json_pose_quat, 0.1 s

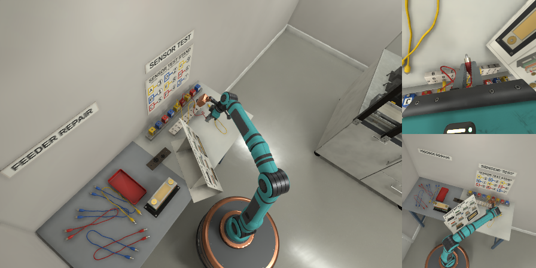R 672 -279 98, 30 32 -90, -40 90 18, 12. Camera 302 538 1339, 22 -48 -85, -77 -62 15
{"arm": {"position": [0.672, -0.279, 0.098], "rotation": [0.182, -0.187, 0.957, 0.130], "gripper": 0.012}}

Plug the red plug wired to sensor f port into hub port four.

{"arm": {"position": [0.723, -0.250, 0.119], "rotation": [0.355, -0.223, 0.897, 0.143], "gripper": 0.001}}
